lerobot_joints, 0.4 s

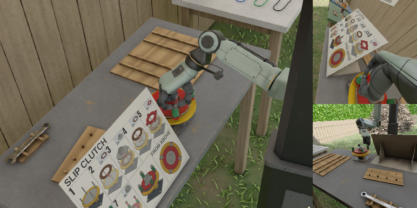R joints -73 2 101 33 -79 -55, 97 467 141, -4 5 -100, -62 79 6, 8, tips 22 35 129, 24 72 131, 8 52 89, -13 48 79. Torso joints 833. Base. Camera -866 82 1149, 66 31 -69, 37 -93 -6
{"j1.pos": -72.6, "j2.pos": 1.5, "j3.pos": 101.5, "j4.pos": 33.2, "j5.pos": -79.2, "j6.pos": -54.8, "grip.pos": 7, "thumb_x.pos": 21.8, "thumb_y.pos": 35.3, "thumb_z.pos": 129.0, "index_x.pos": 24.0, "index_y.pos": 72.3, "index_z.pos": 131.0, "middle_x.pos": 7.7, "middle_y.pos": 52.1, "middle_z.pos": 89.4, "ring_x.pos": -13.2, "ring_y.pos": 48.3, "ring_z.pos": 79.4, "t1.pos": 832.7, "forward.pos": 0.0, "left.pos": 0.0, "turn_left.pos": 0.0}

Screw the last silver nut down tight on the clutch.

{"j1.pos": -72.6, "j2.pos": 1.6, "j3.pos": 101.5, "j4.pos": 33.0, "j5.pos": -79.2, "j6.pos": -54.6, "grip.pos": 0, "thumb_x.pos": 23.5, "thumb_y.pos": 47.9, "thumb_z.pos": 122.9, "index_x.pos": 26.6, "index_y.pos": 58.3, "index_z.pos": 123.7, "middle_x.pos": 7.7, "middle_y.pos": 52.1, "middle_z.pos": 86.4, "ring_x.pos": -13.2, "ring_y.pos": 48.3, "ring_z.pos": 76.8, "t1.pos": 832.7, "forward.pos": 0.0, "left.pos": 0.0, "turn_left.pos": 0.0}
